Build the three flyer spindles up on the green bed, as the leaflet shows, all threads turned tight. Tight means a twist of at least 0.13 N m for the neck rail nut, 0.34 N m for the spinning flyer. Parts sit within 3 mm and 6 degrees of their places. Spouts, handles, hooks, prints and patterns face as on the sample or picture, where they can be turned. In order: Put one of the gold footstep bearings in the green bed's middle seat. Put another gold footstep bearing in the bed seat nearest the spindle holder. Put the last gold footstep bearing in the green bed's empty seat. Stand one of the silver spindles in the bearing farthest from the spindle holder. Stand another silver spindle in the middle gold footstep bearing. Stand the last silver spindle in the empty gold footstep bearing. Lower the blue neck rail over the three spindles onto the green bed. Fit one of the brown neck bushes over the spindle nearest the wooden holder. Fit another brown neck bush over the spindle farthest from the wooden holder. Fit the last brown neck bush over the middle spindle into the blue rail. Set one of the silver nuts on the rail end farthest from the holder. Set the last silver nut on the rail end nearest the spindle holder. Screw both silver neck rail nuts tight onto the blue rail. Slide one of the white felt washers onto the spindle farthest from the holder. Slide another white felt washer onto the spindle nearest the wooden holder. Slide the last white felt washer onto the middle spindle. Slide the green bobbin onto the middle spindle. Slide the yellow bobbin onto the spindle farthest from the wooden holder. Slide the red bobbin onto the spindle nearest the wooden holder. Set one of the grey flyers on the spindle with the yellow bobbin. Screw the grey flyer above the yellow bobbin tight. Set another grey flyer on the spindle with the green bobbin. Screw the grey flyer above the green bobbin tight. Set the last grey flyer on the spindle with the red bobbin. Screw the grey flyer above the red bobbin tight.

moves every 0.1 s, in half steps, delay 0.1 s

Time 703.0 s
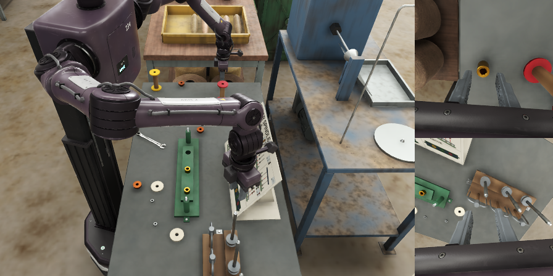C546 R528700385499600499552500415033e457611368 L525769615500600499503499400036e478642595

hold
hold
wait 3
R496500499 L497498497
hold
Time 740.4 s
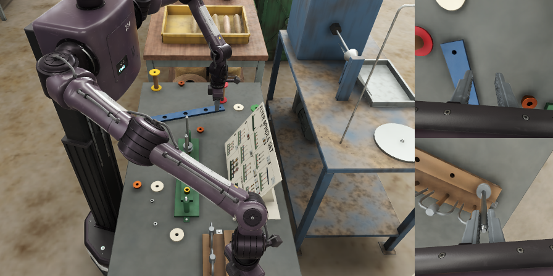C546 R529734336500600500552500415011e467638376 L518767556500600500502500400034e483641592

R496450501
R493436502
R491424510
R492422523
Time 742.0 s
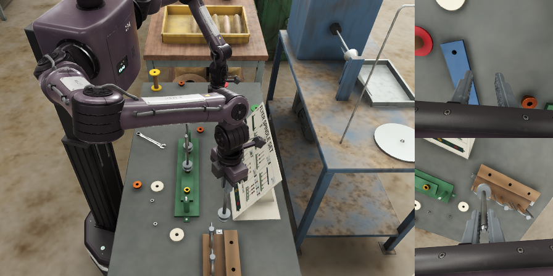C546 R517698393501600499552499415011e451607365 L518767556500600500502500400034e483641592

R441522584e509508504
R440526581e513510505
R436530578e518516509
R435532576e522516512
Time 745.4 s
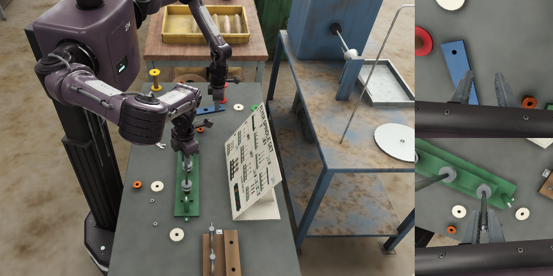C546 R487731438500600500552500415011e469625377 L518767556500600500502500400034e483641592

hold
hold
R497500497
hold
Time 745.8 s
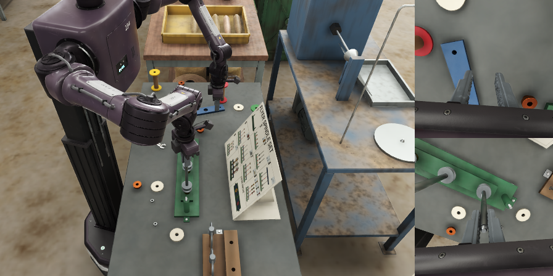C546 R487732438500600499552499415011e469625378 L518767556500600500502500400034e483641592

hold
R498500499
R498500501498500499512
hold
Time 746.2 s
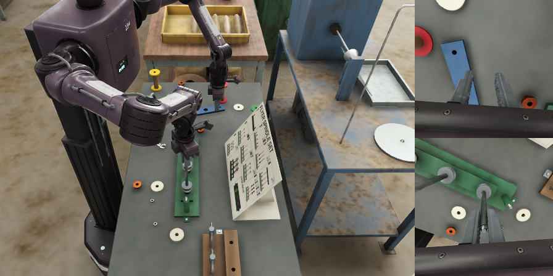C546 R487732438500600499552499415011e470625378 L518767556500600500502500400034e483641592

hold
hold
hold
hold
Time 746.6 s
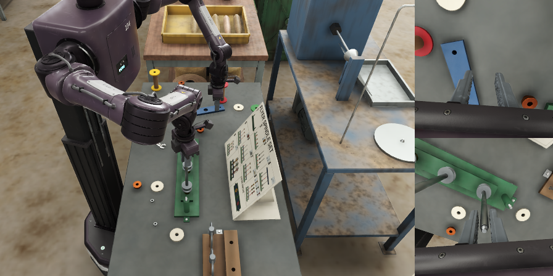C546 R487733439500600499552499415023e470625378 L518768556500600500502500400034e483641592

R497496497
R496484499
R500470500
R506454500
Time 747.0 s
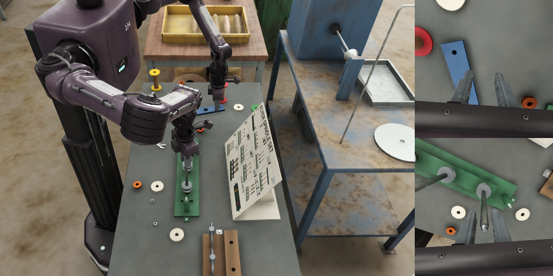C546 R487730438500600499552499415023e469623378 L518767556500600500502500400034e483641592

R520446501
R548456506
R576470509
R594478512
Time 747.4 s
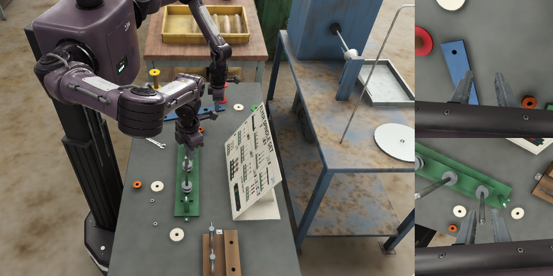C546 R495721439500600499552499415023e470618380 L517767556500600500502500400034e483641592

R602482512
R604480513
R602480512e529492561
R596480511e528496565
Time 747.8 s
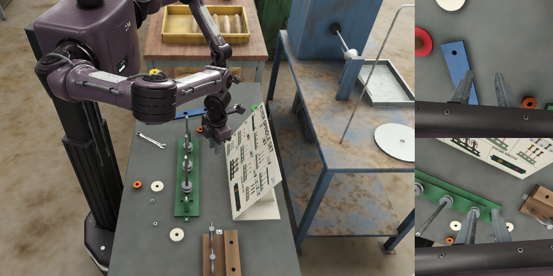C546 R515717442500600499552499415023e475617388 L518768556500600500502500400034e483641592

R586482510e526500567
R563488506
R539492502
R516494500
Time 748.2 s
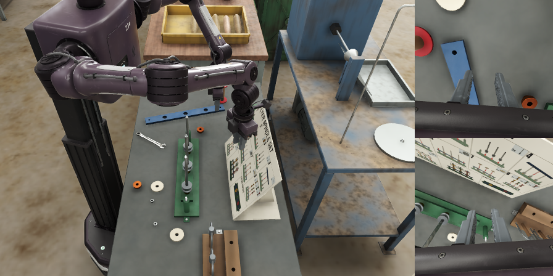C546 R535714444500600499552499415023e481617402 L518768556500600500502500400034e483641592

hold
hold
hold
B499499500
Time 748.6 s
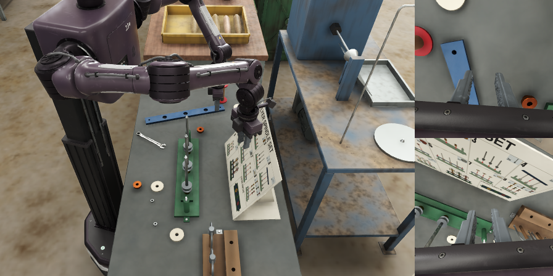C546 R537713444500600499552499415023e481617403 L518767556500600500502500400034e483641592

B494495500
B484487500
B473479500
B464472500
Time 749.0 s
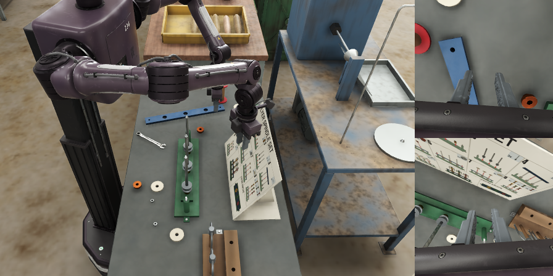C546 R533714443500600498552499415023e473616399 L513768554499600500502500400034e475641589

B457466500
B453463500
B452463500
B455465500
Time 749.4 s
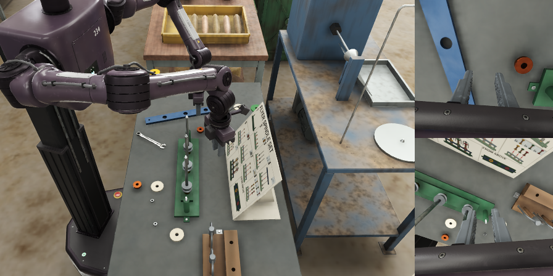C546 R508713432501600499552499415023e450616390 L489767544500600500502500400034e452641579

B460468501
B468474501
B477482500
B488491499
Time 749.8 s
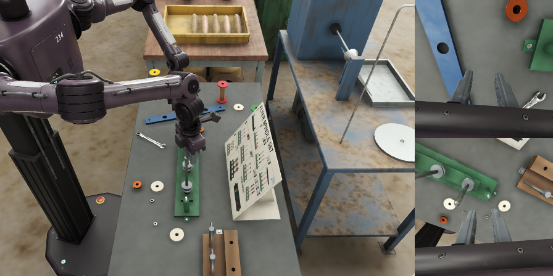C546 R489713425501600499552499415023e433617383 L470767537500600500503500400034e435641572

hold
R503502503
hold
hold
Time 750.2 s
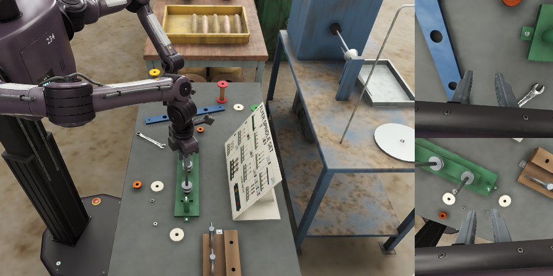C546 R488714424500600499552499415023e432617383 L469768536500600500502500400034e434641571

hold
hold
hold
hold
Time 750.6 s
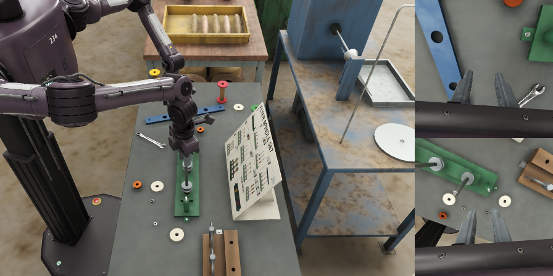C546 R487713424501600499552499415023e431617382 L468767536500600500502500400034e433641572

hold
hold
L502500509500496500522
L509504523500492500500
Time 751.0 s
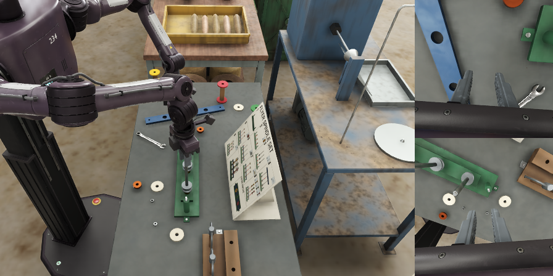C546 R488714424500600499552499415023e431617382 L469768536500600500503500400034e433641572

L519512546500484500500
L530518566500478500500
L537520574500474500500
L536518569501476498500
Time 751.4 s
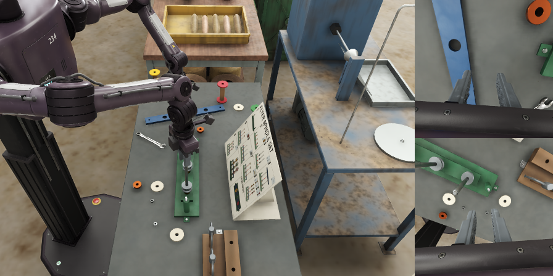C546 R487713424500600499552499415023e431617382 L474771547500600500516500401052e434643571

L523512554501482498500
L513506530500488500500
L505502512
hold
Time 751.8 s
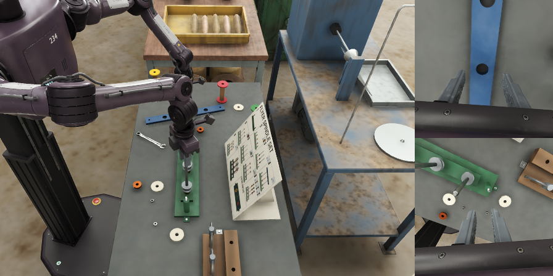C546 R487713424500600499552499415023e431617382 L479774558500600499528500404056e435645570

hold
hold
hold
hold
L498496501
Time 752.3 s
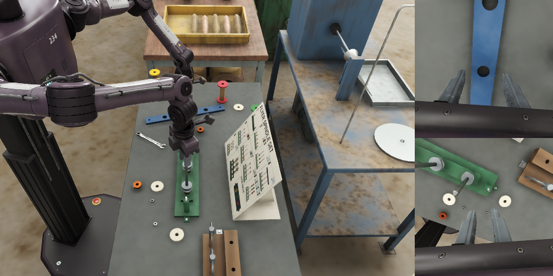C546 R487713424500600499552499415023e431617382 L480774558500600500528500404056e435645570

hold
hold
hold
L499506498
L497514497
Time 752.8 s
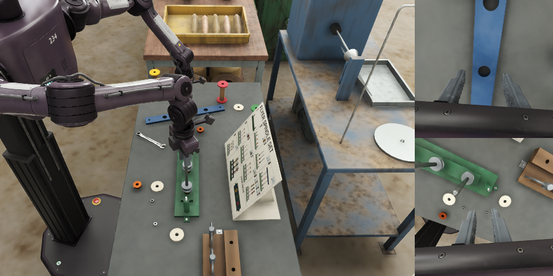C546 R487713424500600499552499415023e431617382 L480774558500600500528500404056e435645570

L496524499502498499500
L496528499
L497522497
L497514497
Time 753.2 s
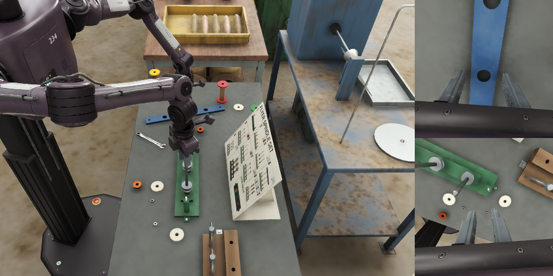C546 R487713424500600499552499415023e431617382 L479780558500600501529501404056e437648567

L499506498
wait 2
L496498499500500500460
L498498499500500500460
L498498499500500500460
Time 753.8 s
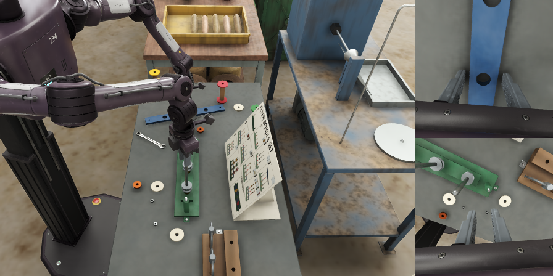C546 R487713424500600499552499415023e431617382 L479781558500600501529500404056e437649567

hold
hold
L496496499500500500460
L497496497500500500490
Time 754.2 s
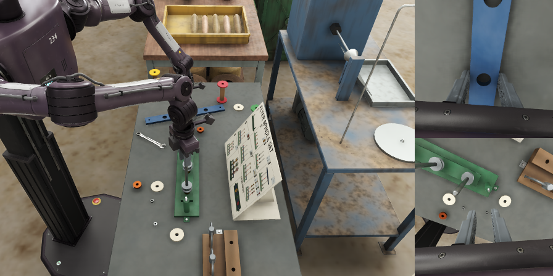C546 R487713424500600499552499415023e431617382 L480781558500600500529500404041e437649567

L497496497500500500490
L497496497500500500490
hold
hold
R497498497
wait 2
L497482497
L497464495
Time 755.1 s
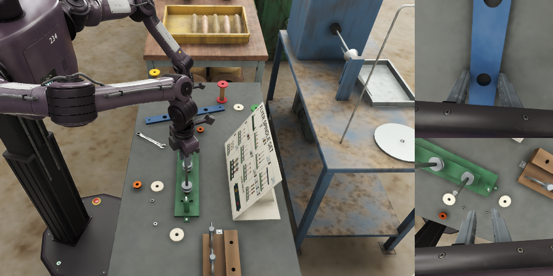C546 R488713424500600499552499415023e431617382 L479781558500600500529500404041e437649567

L499434487501494498500
L495410472501486498500
L487388455500480500500
L484388444498476499500
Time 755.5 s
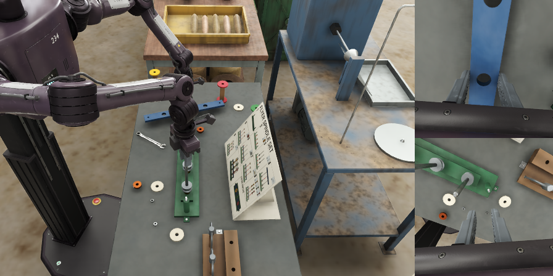C546 R488713424500600499552499415023e431616382 L478769554500600501536501407041e431641574

L486396434498474499500
L485402430500472500500
L488402427500472500500
L489404425498472499500e509482496
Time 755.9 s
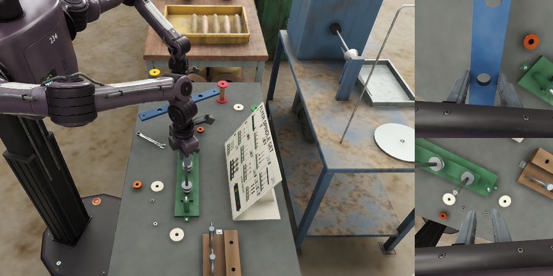C546 R488713424500600499552499415023e431617382 L475749540500600501556501417041e426636577

L488406420498472499500
L487408414498470499500
L488416410498470499500
L492422405498470499500
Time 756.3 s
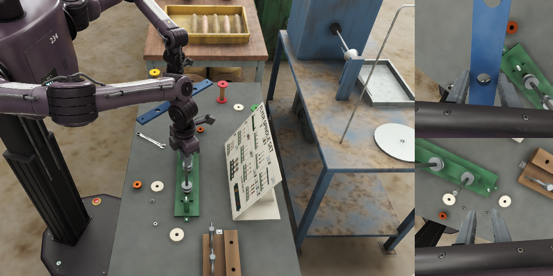C546 R488713424500600499552499415023e431617382 L472731524500600501575500434041e430633575

L495428400500470500500
L497436394499470502500e572490446
L498450388498470499500e579470434
Re502502509 L501462385498470499500e582458416
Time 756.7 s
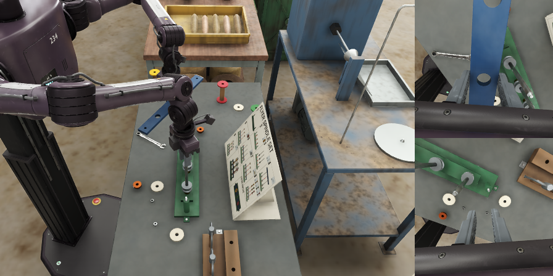C546 R488713424500600499552499415023e431616382 L471719502500600501589501455041e444630564

Re502504509 L505474386498472499500e577454402
L509482385498472499500e567446393
L517484389498472499500e557460385
L526484391499472498500e545486390
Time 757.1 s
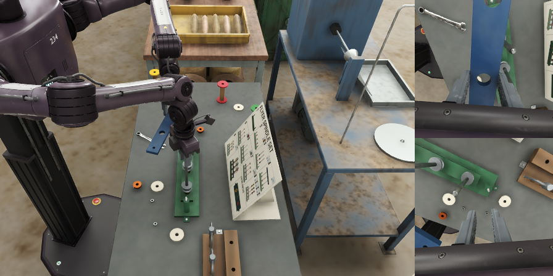C546 R488713424500600499552499415023e431616382 L473717478500600501598501479041e459621541

L540486401498472499500e534490401
L549486422498474499500e522484409
L549484455499482498500e511486441
L536486482498492499500e505498472
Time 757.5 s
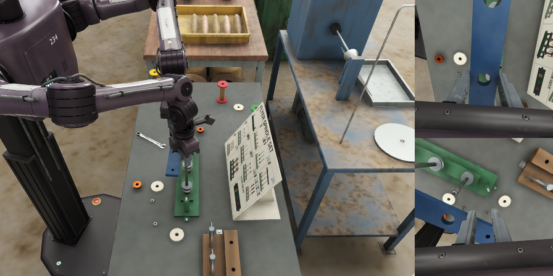C546 R488714424500600499552499415023e431616382 L483717459500600501600500500041e464619524

L516490500e503504488
L503496503e502506492
L498502501e502504486
L496506499501500498500e503508490
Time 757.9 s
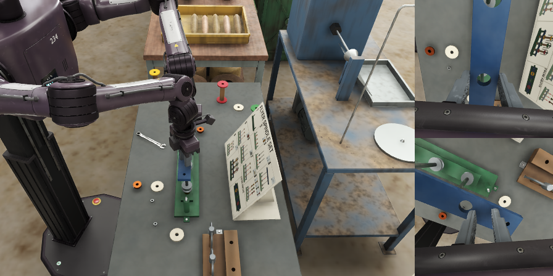C546 R488713424500600499552499415023e431616382 L487718458499600500600501502041e464621522

L497504497e502506492
R497498497500502500535 L497500497e502506492
R494498498500510500500 L496494499e501500488
R494496498501520498500 Le501496490
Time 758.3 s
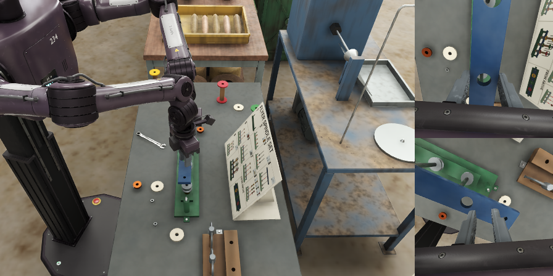C546 R488713424500600499551499414023e431616382 L487722458500600500600500502041e465622522

R493494494500538500500
R494492492500556500500
R494492490500568500500
R495492488500574500500e500502500
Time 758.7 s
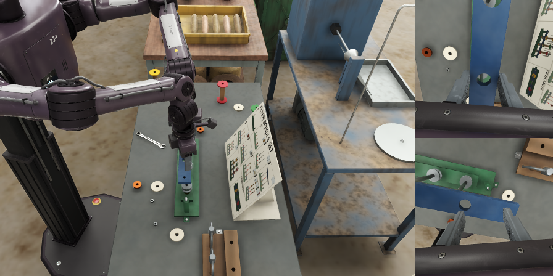C546 R487712423500600499520499402058e431619380 L487722458500600500600500502041e465622522

R496492491500574500500e499494502
R496490493501574498500e499494502
R496490491501576498500e499494502
R495490488500576500500e499496502
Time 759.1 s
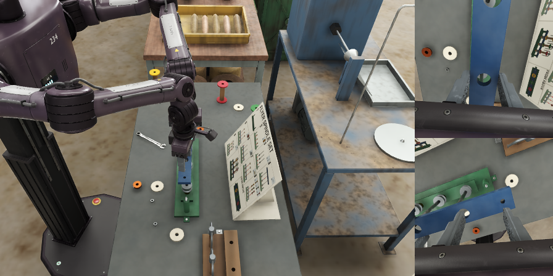C546 R488711421500600499471499404058e431617380 L487722458500600500600500502041e465622522

R495490488500576500500e501506498
R496492491500576500500e500500500
R496492491500576500500e500502500
R496490493500574500500e499496502
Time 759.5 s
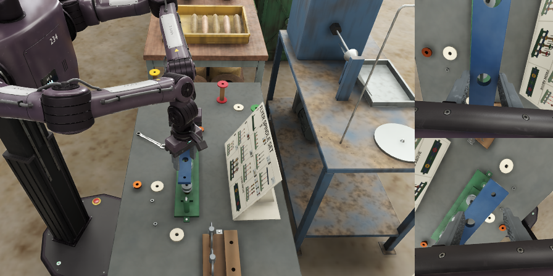C546 R488710419499600500423499436058e430616378 L487722458500600500600500502041e465622522

R494492492500570500500e499496502
R496492493501564498500e499494502
R496494493500546500500e501498504
R495496495500528500500
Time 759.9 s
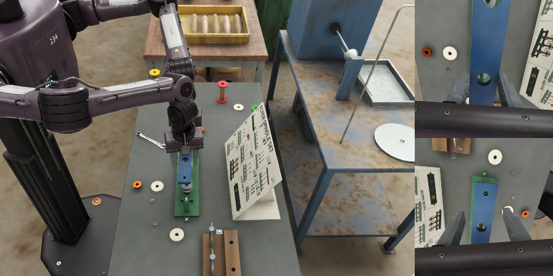C546 R488708418500600500401500488058e429614377 L487722458500600500600500502041e465622522

R494498498500514500500
R494498498
hold
hold
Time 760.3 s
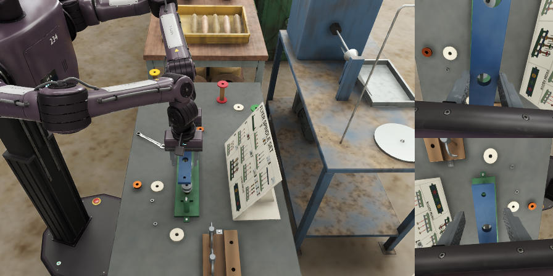C546 R488708417500600500400500498058e429615377 L487722458500600500600500502041e465622522

hold
hold
R494496500
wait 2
R494498498
hold
R494500498
R494512498
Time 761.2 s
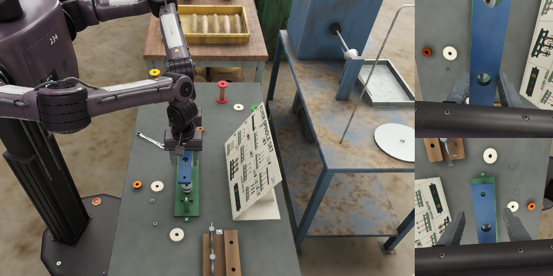C546 R487708417500600500400500498058e429615376 L487722458500600500600500502041e465622522

R494528498
R494546498
R496556499e509530513
R496546499
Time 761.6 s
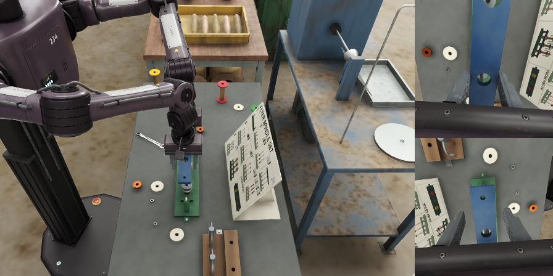C546 R487716417499600500400499497058e430620377 L487722458500600500600500502041e465622522

R494528498
R494512498
hold
hold
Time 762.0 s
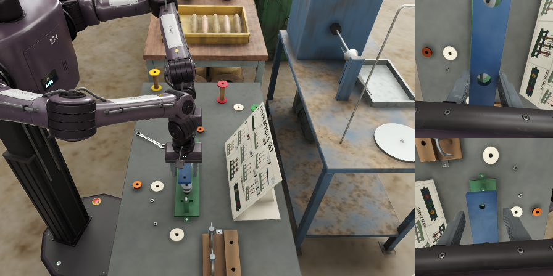C546 R487722417499600500400499498058e431622378 L487722458500600500600500502041e465622522

R494498498501500498460
R496498499501500498460
R496498499500502500460
hold
